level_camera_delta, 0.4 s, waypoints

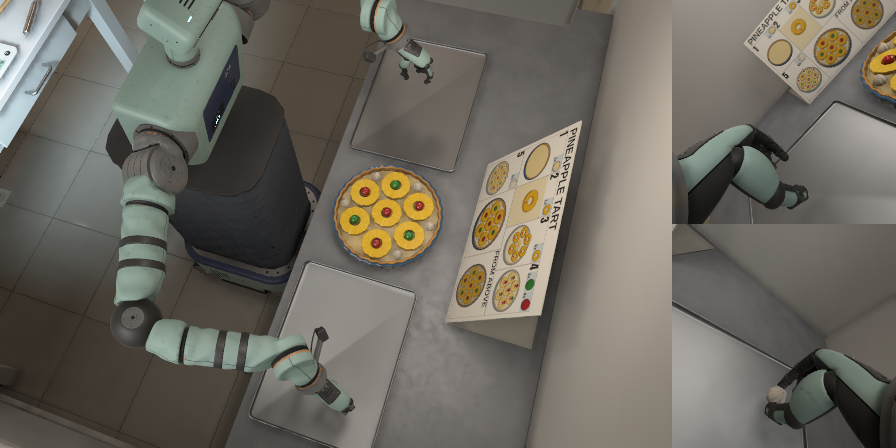R -106 1239 122, 0 100 -1, 72 -1 -69, 10, tips 12 23 104, 13 56 105, 5 36 59. L 88 1158 863, -1 100 0, -95 -1 32, 24, tips 13 -14 105, 13 -65 106, 5 -37 62. Base. Camera 1293, -9 92 39, 100 9 0

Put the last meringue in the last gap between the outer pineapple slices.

R513483648501498500490t500503499i500497499m500500501 L500500500500500500501t501500500i500499500m500500500 B500500500
